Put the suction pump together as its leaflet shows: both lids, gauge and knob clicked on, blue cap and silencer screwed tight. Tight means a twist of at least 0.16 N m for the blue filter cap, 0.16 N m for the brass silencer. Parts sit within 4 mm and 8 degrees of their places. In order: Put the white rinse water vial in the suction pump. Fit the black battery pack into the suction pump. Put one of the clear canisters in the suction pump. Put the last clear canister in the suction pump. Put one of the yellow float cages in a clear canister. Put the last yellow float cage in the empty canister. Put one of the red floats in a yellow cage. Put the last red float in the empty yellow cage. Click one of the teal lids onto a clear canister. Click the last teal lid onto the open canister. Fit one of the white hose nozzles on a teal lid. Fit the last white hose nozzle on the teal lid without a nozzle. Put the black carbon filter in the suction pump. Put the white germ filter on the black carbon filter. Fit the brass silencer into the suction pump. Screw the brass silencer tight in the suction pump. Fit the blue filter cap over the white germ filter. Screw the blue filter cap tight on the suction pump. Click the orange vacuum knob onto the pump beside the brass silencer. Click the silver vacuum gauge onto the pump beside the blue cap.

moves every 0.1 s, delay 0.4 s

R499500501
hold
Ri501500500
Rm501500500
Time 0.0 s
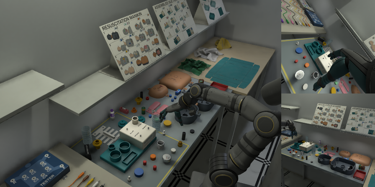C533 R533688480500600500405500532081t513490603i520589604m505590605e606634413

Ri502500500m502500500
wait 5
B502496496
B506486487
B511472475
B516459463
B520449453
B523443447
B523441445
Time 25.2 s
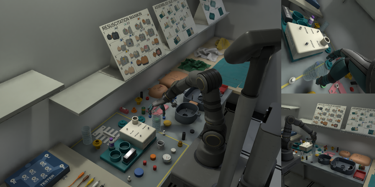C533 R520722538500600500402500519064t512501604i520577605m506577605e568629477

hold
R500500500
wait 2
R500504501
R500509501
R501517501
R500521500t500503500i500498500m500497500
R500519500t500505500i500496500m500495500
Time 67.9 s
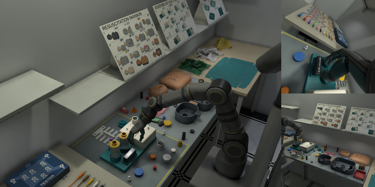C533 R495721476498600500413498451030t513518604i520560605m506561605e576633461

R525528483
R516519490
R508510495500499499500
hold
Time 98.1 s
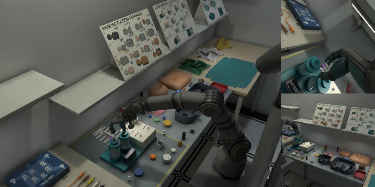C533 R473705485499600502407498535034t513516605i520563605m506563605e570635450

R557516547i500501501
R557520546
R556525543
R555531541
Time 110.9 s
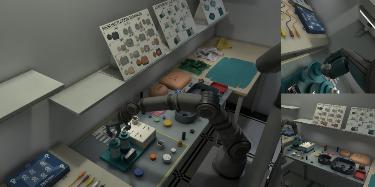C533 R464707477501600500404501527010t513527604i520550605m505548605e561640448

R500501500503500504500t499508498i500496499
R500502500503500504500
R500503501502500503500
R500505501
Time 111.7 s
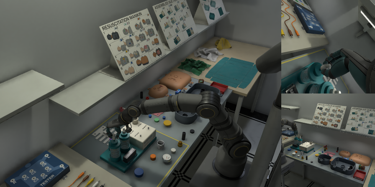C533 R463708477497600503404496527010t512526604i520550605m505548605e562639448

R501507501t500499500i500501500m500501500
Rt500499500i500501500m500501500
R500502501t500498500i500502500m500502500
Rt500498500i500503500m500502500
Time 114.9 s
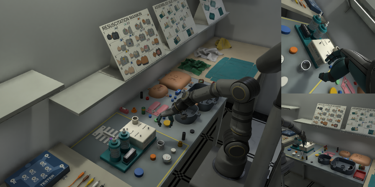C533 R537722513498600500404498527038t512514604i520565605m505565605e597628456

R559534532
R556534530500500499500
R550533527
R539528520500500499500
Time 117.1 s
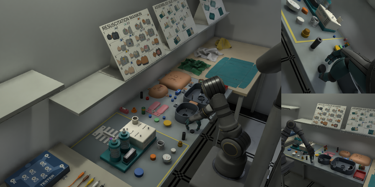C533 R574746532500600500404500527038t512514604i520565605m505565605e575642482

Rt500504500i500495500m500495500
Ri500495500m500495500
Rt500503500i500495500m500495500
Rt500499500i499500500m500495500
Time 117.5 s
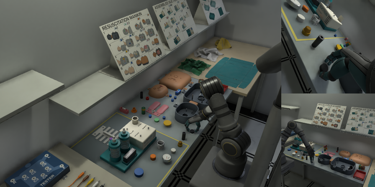C533 R574748533500600500404500527029t512518604i520560605m505561605e574643484

Rt500502500i499499500m500499500
R499496500t501507498i499498499m500498498
R498489500t501511498i500495499m500497498
R488479499t501508498i500496499m500497498
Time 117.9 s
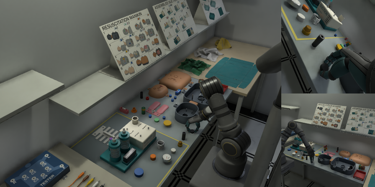C533 R574748533500600500404500527023t512520605i520556606m505555606e574643484

R473469499e503482471
R456464498500499499500m500496499
R443464498t500508499i499495499
R435466497
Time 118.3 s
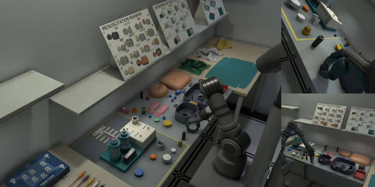C533 R573747533500600500404500527021t513521604i520556605m505555605e575641482

R431468497
R429470497500500501500t501509498
R428472497
R427474497
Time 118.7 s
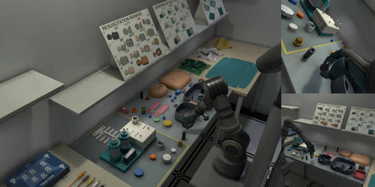C533 R560736532501600500404501527021t512521604i520555605m505555605e576635471

R427475497t502510498
R427475497t502510497i499495498m500495498e476510490
R427476497t502511497i499494498
R427477497
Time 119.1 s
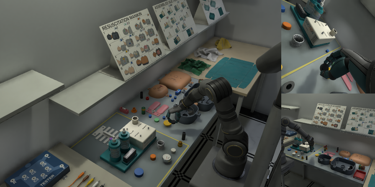C533 R535726531501600500404501527021t512521604i520555605m505555605e575634465

R427479497
R431484497
R438492497
R453501497
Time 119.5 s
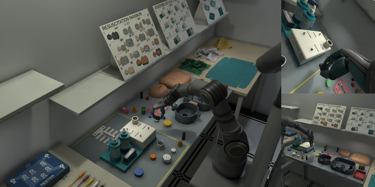C533 R515719530501600500404501527021t513522604i520555605m505555605e567638462

R471509499
R486512500
hold
R499504501
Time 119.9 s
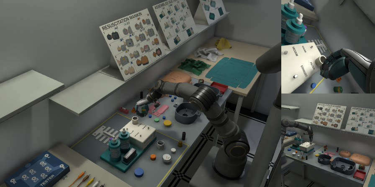C533 R494714529501600500404501527021t513522604i520555605m505555605e557645462

hold
hold
hold
R501501502
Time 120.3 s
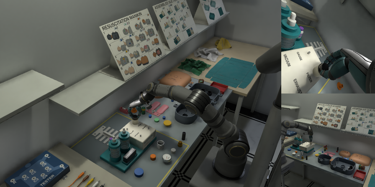C533 R488718529500600500404500527021t513522604i520555605m505555605e555647463

R501501503499500501500
R501502503
R501502502t500508498i500496499m500497499
R501503501499500500500t500503500i500499500m500499500
R500503500t500499500i500501500m500501500
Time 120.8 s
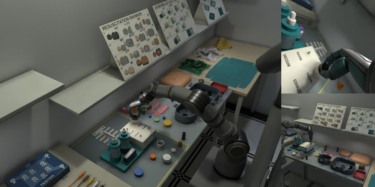C533 R488718529500600500404500527021t513522604i520555605m505555605e555647463

R500503500t500499500i500501500m500501500
Rt500498500i500502500m500502500
Rt500498500i500503500m500503500
Rt500495500i500506500m500508500
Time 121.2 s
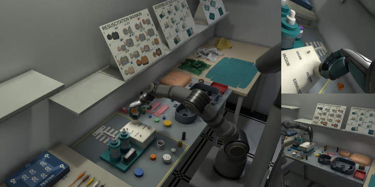C533 R488719530499600499404500527022t513521605i520556605m505555605e555647464

Rt500494500i500507500m500510500
Rm500508500
Rt500498500m500503500
hold
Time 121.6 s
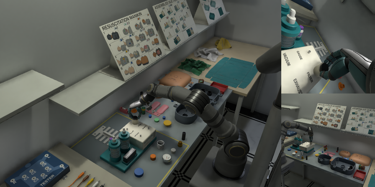C533 R488719529499600499404500527027t512519605i520559605m505558605e555647464

R501496500m500499500
R502489500500499500500e501498496
R506485496500494500500
R513484492500488500500
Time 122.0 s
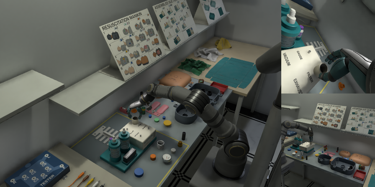C533 R488719529499600499404500527039t512514605i520565605m505566605e555647464

R522489484500482500500
R532495478500478500500
R540502472500476500500
R547508467500475500500
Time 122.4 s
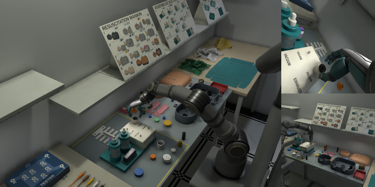C533 R490716528499600499402500522039t512514605i520565605m505565605e556646463

R551514464500475500500
R554519462500474500500e528482494
R555525461500475499500
R556529461500476499500
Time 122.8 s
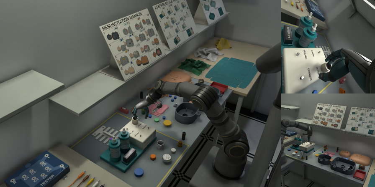C533 R503716519499600499400499494039t512514605i520565605m505565605e564639462

R555533461500477499500
R554537462500477499500
R550539465500479499500
R545540469500481499500
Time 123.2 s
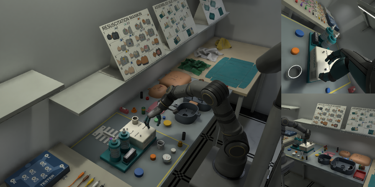C533 R518722509499600500404500471039t512514605i520565605m505565605e573634461

R537536475499486499500
R527529481
R517519489
hold
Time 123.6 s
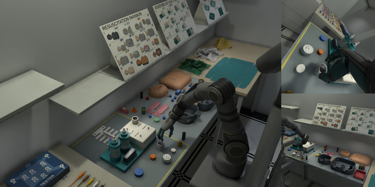C533 R534734497500600501413500450039t512514605i520565605m505565605e577633462

R503504498500499500500
hold
hold
hold
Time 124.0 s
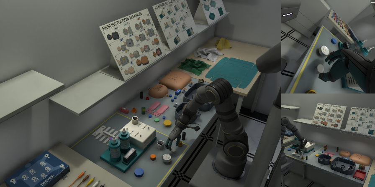C533 R541742492500600500417500444039t512514605i520565605m505565605e575634463

R500504500
R500508500500501500500
R500511500e488506502
R500512500t500503500i500497500m500497500
R499510500t500505500i500495500m500495500
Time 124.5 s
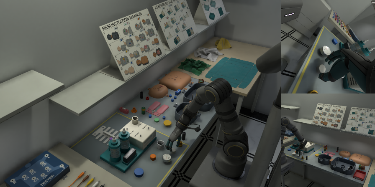C533 R541742492500600500418500443039t512514605i520565605m505565605e575634464

R500507500t500505500i500495500m500495500
R500504500t500505500i500495500m500495500
Rt500504500i500495500m500495500
Rt500504500i500495500m500495500
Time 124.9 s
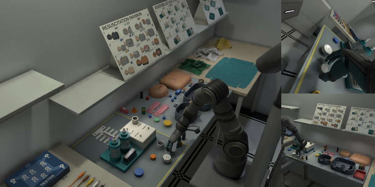C533 R541746492500600500417500444032t512517605i520561605m505562605e571636464

R500500501t500505500i500495500m500495500
Rt500500499i500495500m500499500
Rt500503499i499499499m500499499
Rt501508498i499498499m500497498
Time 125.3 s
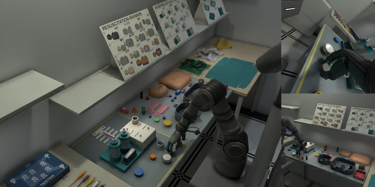C533 R541747492500600500417500444023t513521605i520556605m505557605e570636465

R500498501t501513497i499496498m500495498
R499491501
R496481503500502500500
R487468509500508500500t501510498
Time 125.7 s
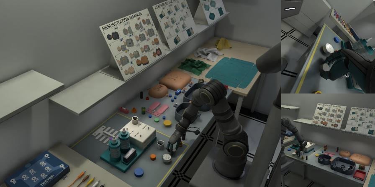C533 R541747492500600500417500444022t513521604i520555605m505556605e570636465

R477458517500514500500i499495499
R465454526500519500500
R458455532500520500500
R452459536500521500500
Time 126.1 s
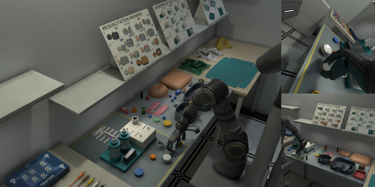C533 R540742493500600500416500446021t513522604i520555605m505556605e574634463

R448462538500520500500
R446465538500520500500e477509500
R444468539500519501500e471513501
R444471540500520501500
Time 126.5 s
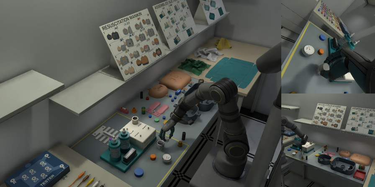C533 R528728501501600500407501464021t513522604i520555605m505556605e579632460

R443474540500520501500
R444478540501522501500
R446483538501522501500
R455492532501521501500
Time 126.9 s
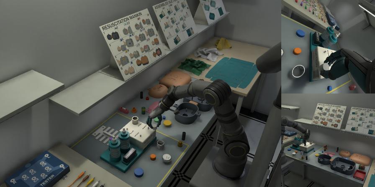C533 R511718514501600500401501485021t513522604i520555605m505556605e570635461

R466501525500518501500
R479510516
R489514509
R496512504
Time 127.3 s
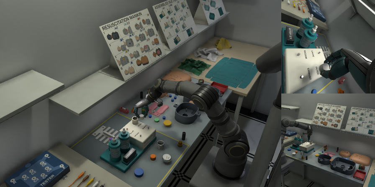C533 R492712527501600500401501511021t513522604i520555605m505556605e560643463

R500507502501501500500
hold
hold
R500500500
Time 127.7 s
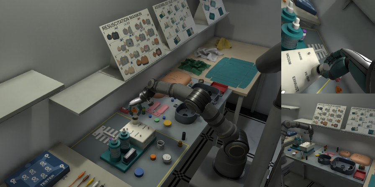C533 R488715529500600499402500518021t513522604i520555605m505556605e556647465

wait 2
R500501499499500501500t500510498
R500502499
R500503500
R500503500
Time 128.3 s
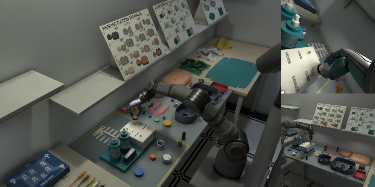C533 R488716529500600500402500518021t513522604i520555605m505556605e556647465

R500504501
R500505501t500505499i500497499m500498499e496504499
R500507501t501500500i500499500m500499500
R500506500t500499500i500501500m500501500
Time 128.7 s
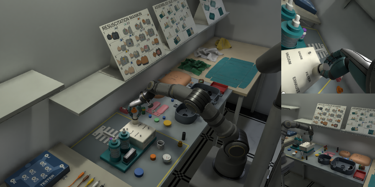C533 R488717529500600500402500518021t513522604i520555605m505556605e556647465

R500504500t500499500i500502500m500502500
Rt500498500i500503500m500503500
Rt500497500i500503500m500503500
Rt500493500i500508500m500507500
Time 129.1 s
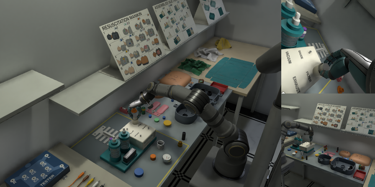C533 R488719529500600499402500518023t513521605i520556605m505556605e555648465

hold
hold
hold
R502494500
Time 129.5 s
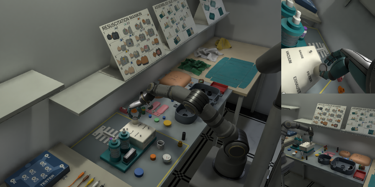C533 R488719529500600500402500518030t513517605i520560605m505561605e555648465

R505488499499498500500
R515485495499493500500
R527486490500487500500
R542494484500483500500
